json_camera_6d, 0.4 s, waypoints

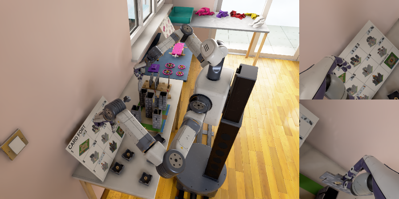R -70 -154 1361, -2 75 66, -96 -19 19, 0, tips 15 37 125, 23 51 126, 7 53 125, -10 43 56, -22 41 51. L -220 141 1010, 2 76 65, 83 35 -43, 74, tips 15 -3 124, 24 -91 126, 7 -91 125, -10 -40 66, -21 -39 59. Base. Camera 1060, -2 -76 -65
{"right": {"position": [-0.070, -0.154, 1.361], "rotation": [-0.262, 0.635, -0.727, -0.965, -0.185, 0.186], "gripper": 0.000, "thumb": [0.015, 0.037, 0.125], "index": [0.023, 0.051, 0.126], "middle": [0.007, 0.053, 0.125], "ring": [-0.010, 0.043, 0.056], "little": [-0.022, 0.041, 0.051]}, "left": {"position": [-0.220, 0.141, 1.010], "rotation": [0.558, -0.550, 0.621, 0.829, 0.354, -0.432], "gripper": 0.074, "thumb": [0.015, -0.003, 0.124], "index": [0.024, -0.091, 0.126], "middle": [0.007, -0.091, 0.125], "ring": [-0.010, -0.040, 0.066], "little": [-0.021, -0.039, 0.059]}, "base": [0.000, 0.000, 0.000]}

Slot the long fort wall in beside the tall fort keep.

{"right": {"position": [-0.077, -0.090, 1.294], "rotation": [-0.260, 0.636, -0.727, -0.965, -0.189, 0.181], "gripper": 0.000, "thumb": [0.019, 0.050, 0.121], "index": [0.023, 0.049, 0.125], "middle": [0.006, 0.049, 0.123], "ring": [-0.010, 0.043, 0.056], "little": [-0.022, 0.042, 0.051]}, "left": {"position": [-0.220, 0.141, 1.010], "rotation": [0.558, -0.550, 0.621, 0.830, 0.355, -0.431], "gripper": 0.074, "thumb": [0.015, -0.002, 0.124], "index": [0.023, -0.091, 0.126], "middle": [0.007, -0.091, 0.125], "ring": [-0.010, -0.040, 0.066], "little": [-0.021, -0.039, 0.059]}, "base": [0.000, 0.000, 0.000]}
